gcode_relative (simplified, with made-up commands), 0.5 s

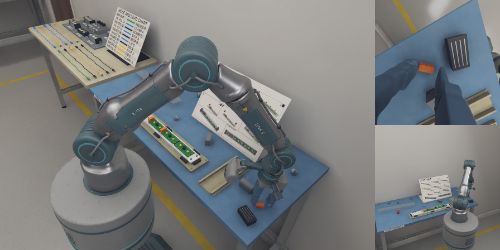R 378 -400 37, -9 9 -99, -66 74 13, 38. Base. Camera -191 -643 853, 53 56 -64, 73 -68 1

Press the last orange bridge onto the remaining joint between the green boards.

G91 G1 X0.5 Y-0.9 Z-0.9
